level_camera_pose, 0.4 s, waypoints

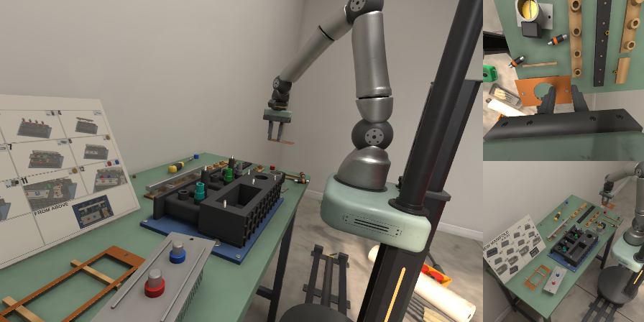R 160 151 1019, 0 100 0, -92 0 40, 29. Base. Camera 311, 3 26 97, 99 -12 0
R540538505500600500408500540029 B500500500

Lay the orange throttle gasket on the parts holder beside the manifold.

R518511497500600500408500539000
